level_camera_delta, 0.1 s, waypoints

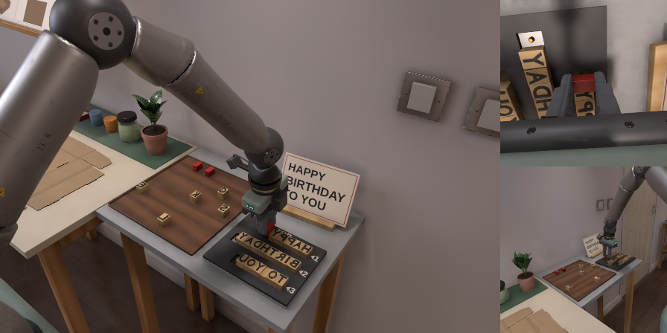R 49 598 657, 7 99 11, 58 -13 80, 25. Base. Camera 645, 1 56 83, 100 -2 0

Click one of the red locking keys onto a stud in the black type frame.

R501517500489500507475 B500499500
